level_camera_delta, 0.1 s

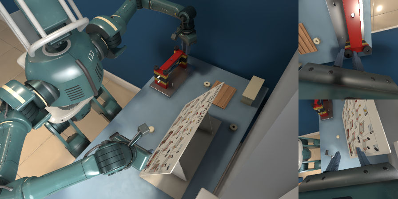R -68 672 314, 27 82 50, 84 5 -54, 50. L 136 808 920, 2 100 0, -46 1 89, 25. Base. Camera 950, -5 80 60, 100 7 0

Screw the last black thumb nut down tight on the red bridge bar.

R500500500 L499500499501558501489 B500500500
